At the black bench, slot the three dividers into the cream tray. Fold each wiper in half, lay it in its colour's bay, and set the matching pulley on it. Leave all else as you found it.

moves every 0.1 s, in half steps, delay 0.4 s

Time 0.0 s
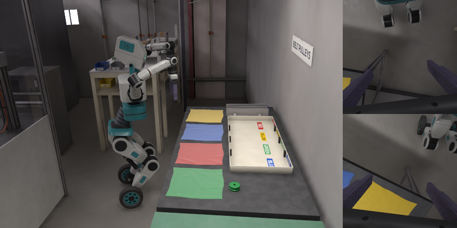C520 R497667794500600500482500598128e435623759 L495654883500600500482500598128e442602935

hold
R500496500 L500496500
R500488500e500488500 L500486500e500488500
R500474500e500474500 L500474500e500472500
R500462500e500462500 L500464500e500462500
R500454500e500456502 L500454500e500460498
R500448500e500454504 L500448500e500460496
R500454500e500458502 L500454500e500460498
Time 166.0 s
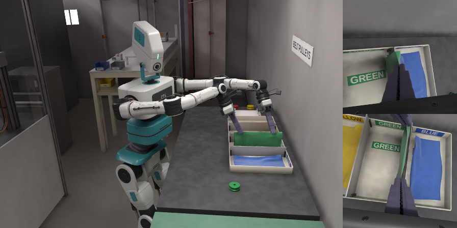C520 R585671635543590490484497401002e496615596 L627672629519585451487453413002e570625721

hold
hold
R502514506 L502512504502500500500
R501526512 L501526512504500498500
R503528520 L503530520506500498500
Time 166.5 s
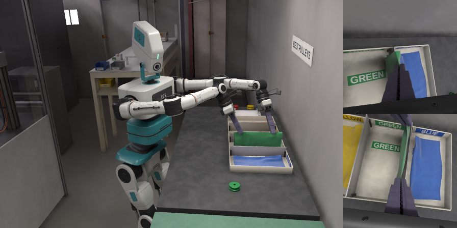C520 R585671635543590490484497401002e496615596 L627672629519585451487453413002e570625721

R504524526 L504526524506500500500
R504526530 L504524526506500500500
R504528530 L506528530508500499500
R504528530 L506528532508500499500
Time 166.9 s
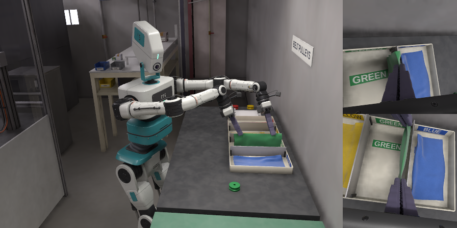C520 R585675637543590490484497401002e497616597 L627675630519586453486455412002e570626722

R504528528 L504530530510500499500
R506530528500500498500 L506530530512500499500
R506530528500500496500 L506530528512500497500
R504530528500500496500 L504530528512500497500
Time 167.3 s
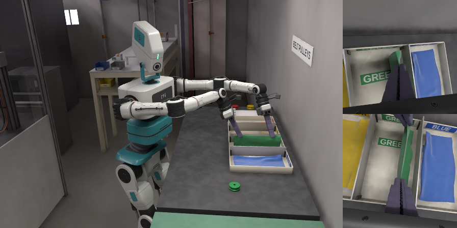C520 R586681643543590490484497401002e499619601 L628681637520588458486460409002e571628725

R502530530 L504530528512500497500
R504528528502500496500 L504528526512500497500
R504528526 L504530526514500495500
R504528526 L504528526516500495500
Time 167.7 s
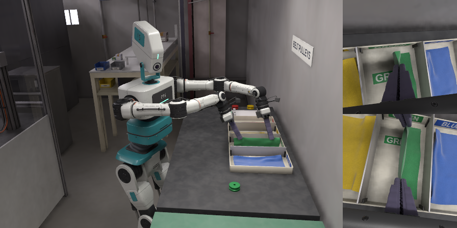C520 R588687649544589490484497401002e502622606 L629688643521591466486468406002e571630727

R504526526 L504526526516500497500
R502524524 L504524524516500499500
R503522522 L503522522514500499500
R501512514 L501514514510498499500
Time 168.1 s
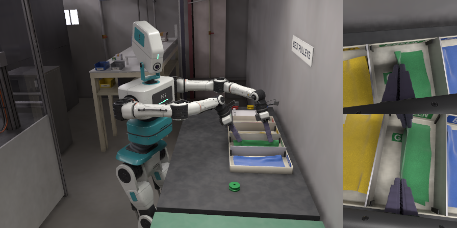C520 R588694656546588491484498401002e503626610 L630694649524594475485478404002e571631728

hold
L500500500500500498500
R500500500
hold
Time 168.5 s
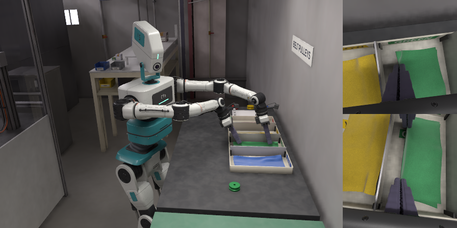C520 R589699661546588491484498401002e505629615 L631699654525596485484489402002e571631725

R500500500500498500516 L500500498500500500516
L500500498504500500500
L500500500506500500500
hold
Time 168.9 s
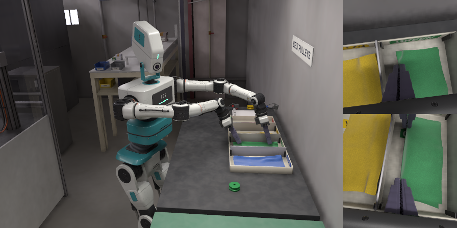C520 R589699661546588491484498401002e505629615 L631699655526596486485490402002e571631725

L500500500502500500500
hold
R500498500 L500498500
R500494502 L500494502
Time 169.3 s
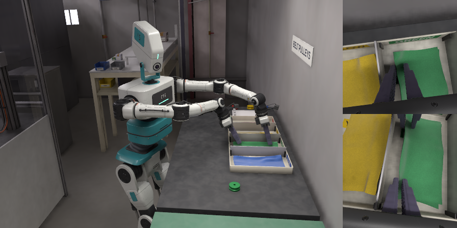C520 R589699661546588491485498401017e505629615 L631699654526596489485492401018e570631723

R500488504 L500488504
R502484506 L502484504
R502478504 L502478504
R500474504 L500474504
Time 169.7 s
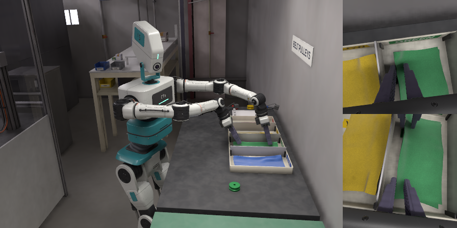C520 R589699661546588491485498401018e505629615 L631699654526596489485493401018e570631723

R498470502 L498470504
R498464504 L498464504
R498460502 L498460502
R496460502 L496460502
